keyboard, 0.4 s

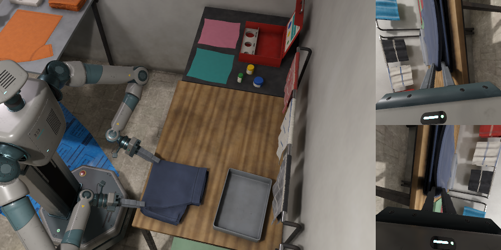R -255 1579 574, 94 34 0, 34 -94 -8, 20. L -195 1580 804, 85 34 -41, -33 94 8, 20. Base. Camera 2436, -2 84 54, 100 2 0

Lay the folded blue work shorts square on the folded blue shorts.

R> a19 w2 L> a18 w7
